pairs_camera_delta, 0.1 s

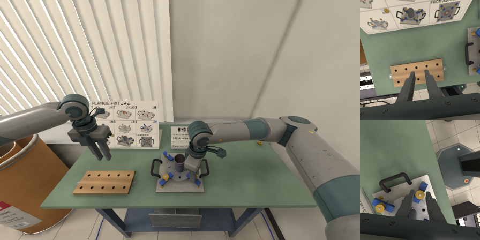R 66 256 550, 1 81 59, -47 52 -72, 35. L -341 168 541, 0 81 58, 100 0 0, 29. Base. Head 0 35. Camera 748, 0 -81 -58

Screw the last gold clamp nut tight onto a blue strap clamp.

R: position x=+14 y=-21 z=-5 rotation rx=-0.1 ry=-6.5 rz=-4.7 | L: position x=+0 y=+0 z=+0 | base forward=+0 left=+0 turn_left=+0.0
